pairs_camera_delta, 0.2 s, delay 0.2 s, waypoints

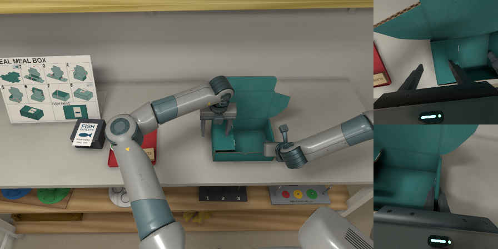R 353 81 1118, 1 -8 100, 100 -1 -1, 9. L 115 33 1071, 1 57 82, 100 -1 -1, 84. Base. Camera 972, -1 -61 -80

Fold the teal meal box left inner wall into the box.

R: position x=+0 y=+2 z=+5 rotation rx=-0.2 ry=+0.3 rz=-0.2 grip=-2 | L: position x=+6 y=+22 z=+22 rotation rx=+20.1 ry=+0.1 rz=-0.2 grip=-22 | base forward=+0 left=+0 turn_left=+0.0
